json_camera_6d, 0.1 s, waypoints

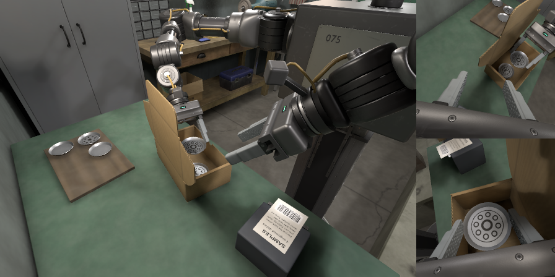R -45 13 640, 35 93 -10, -88 29 -39, 74. L 59 13 392, -66 37 66, 41 -56 72, 60. Base. Camera 1371, 0 -79 -61
{"right": {"position": [-0.045, 0.013, 0.640], "rotation": [0.331, -0.221, -0.918, -0.877, 0.286, -0.385], "gripper": 0.074}, "left": {"position": [0.059, 0.013, 0.392], "rotation": [-0.633, -0.743, -0.219, 0.406, -0.559, 0.723], "gripper": 0.060}, "base": [0.000, 0.000, 0.000]}

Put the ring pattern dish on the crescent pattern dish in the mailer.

{"right": {"position": [-0.035, 0.028, 0.622], "rotation": [0.351, -0.230, -0.908, -0.859, 0.307, -0.410], "gripper": 0.071}, "left": {"position": [0.059, 0.013, 0.392], "rotation": [-0.631, -0.744, -0.219, 0.406, -0.557, 0.725], "gripper": 0.060}, "base": [0.000, 0.000, 0.000]}
